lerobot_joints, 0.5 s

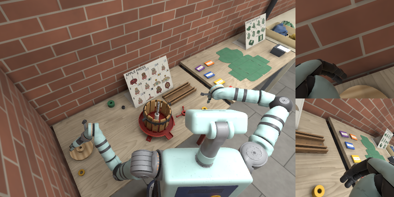R joints 105 70 -92 116 92 -93 125, 531 -215 242, 0 0 -100, 92 -39 0, 40, tips 13 13 104, 17 66 106, 4 65 105. L joints 13 21 48 111 20 -132 136, 285 647 106, 31 32 -90, 73 -68 1, 68, tips 13 1 104, 18 -79 105, 3 -79 105. Torso joints 219. Base. Camera -179 249 1092, 64 -4 -76, -3 -100 3
{"right_j1.pos": 105.4, "right_j2.pos": 70.3, "right_j3.pos": -91.7, "right_j4.pos": 116.2, "right_j5.pos": 92.1, "right_j6.pos": -92.8, "right_j7.pos": 124.6, "right_grip.pos": 49, "right_thumb_x.pos": 12.8, "right_thumb_y.pos": 13.1, "right_thumb_z.pos": 104.4, "right_index_x.pos": 17.4, "right_index_y.pos": 65.6, "right_index_z.pos": 105.7, "right_middle_x.pos": 3.8, "right_middle_y.pos": 65.2, "right_middle_z.pos": 105.3, "left_j1.pos": 13.4, "left_j2.pos": 20.7, "left_j3.pos": 48.2, "left_j4.pos": 111.4, "left_j5.pos": 20.0, "left_j6.pos": -131.9, "left_j7.pos": 136.5, "left_grip.pos": 84, "left_thumb_x.pos": 12.9, "left_thumb_y.pos": 1.2, "left_thumb_z.pos": 104.1, "left_index_x.pos": 18.2, "left_index_y.pos": -79.4, "left_index_z.pos": 105.3, "left_middle_x.pos": 3.5, "left_middle_y.pos": -79.5, "left_middle_z.pos": 105.4, "t1.pos": 219.3, "forward.pos": 0.0, "left.pos": 0.0, "turn_left.pos": 0.0}

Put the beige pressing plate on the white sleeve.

{"right_j1.pos": 105.4, "right_j2.pos": 70.3, "right_j3.pos": -91.7, "right_j4.pos": 116.2, "right_j5.pos": 92.1, "right_j6.pos": -92.8, "right_j7.pos": 124.6, "right_grip.pos": 49, "right_thumb_x.pos": 12.9, "right_thumb_y.pos": 13.2, "right_thumb_z.pos": 104.5, "right_index_x.pos": 17.4, "right_index_y.pos": 65.7, "right_index_z.pos": 105.6, "right_middle_x.pos": 3.8, "right_middle_y.pos": 65.2, "right_middle_z.pos": 105.3, "left_j1.pos": 10.9, "left_j2.pos": 19.8, "left_j3.pos": 45.5, "left_j4.pos": 108.2, "left_j5.pos": 17.0, "left_j6.pos": -126.3, "left_j7.pos": 138.2, "left_grip.pos": 84, "left_thumb_x.pos": 12.9, "left_thumb_y.pos": 1.2, "left_thumb_z.pos": 104.1, "left_index_x.pos": 18.2, "left_index_y.pos": -79.4, "left_index_z.pos": 105.3, "left_middle_x.pos": 3.5, "left_middle_y.pos": -79.5, "left_middle_z.pos": 105.5, "t1.pos": 219.3, "forward.pos": 0.1, "left.pos": -0.1, "turn_left.pos": 0.0}
